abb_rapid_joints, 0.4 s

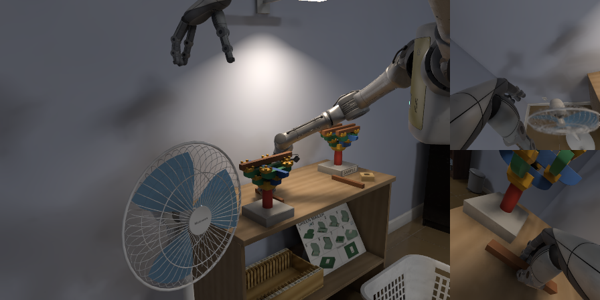R joints 34 53 -54 67 103 -40 -60, 625 -408 22, 0 0 -100, 58 81 1, 13, tips 16 35 134, 25 64 136, 7 64 135, -11 44 67. L joints -50 136 71 116 92 -63 63, 600 270 629, 0 0 -100, -100 0 0, 104, tips 9 10 133, 25 -112 135, 6 -113 135, -11 -113 131. Torso joints 888. Base. Camera 272 1029 629, 35 -90 -26, -94 -35 -5
T_ROB_R: MoveAbsJ [33.8,52.8,-53.6,67.0,103.3,-39.7,-60.0], vmax, fine, tool0;
T_ROB_R: g_MoveTo 12.7;
T_ROB_R: Set_thumb [16.0,34.9,133.9];
T_ROB_R: Set_index [25.3,63.8,135.7];
T_ROB_R: Set_middle [6.7,63.9,135.5];
T_ROB_R: Set_ring [-11.1,44.0,67.0];
T_ROB_L: MoveAbsJ [-49.6,136.1,71.1,115.9,91.7,-63.1,63.1], vmax, fine, tool0;
T_ROB_L: g_MoveTo 103.7;
T_ROB_L: Set_thumb [8.8,9.9,133.1];
T_ROB_L: Set_index [24.9,-112.5,134.8];
T_ROB_L: Set_middle [6.5,-112.6,135.3];
T_ROB_L: Set_ring [-11.3,-113.3,131.3];
Set_torso [887.7];
Set_base [0.0,0.0,0.0];

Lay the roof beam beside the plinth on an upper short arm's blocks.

T_ROB_R: MoveAbsJ [36.2,58.4,-57.5,77.1,94.3,-33.3,-36.5], vmax, fine, tool0;
T_ROB_R: g_MoveTo 0.3;
T_ROB_R: Set_thumb [17.6,55.5,127.0];
T_ROB_R: Set_index [23.6,52.8,131.4];
T_ROB_R: Set_middle [5.7,53.9,130.4];
T_ROB_R: Set_ring [-11.1,45.0,62.8];
T_ROB_L: MoveAbsJ [-49.7,136.1,71.0,115.9,91.7,-63.1,63.1], vmax, fine, tool0;
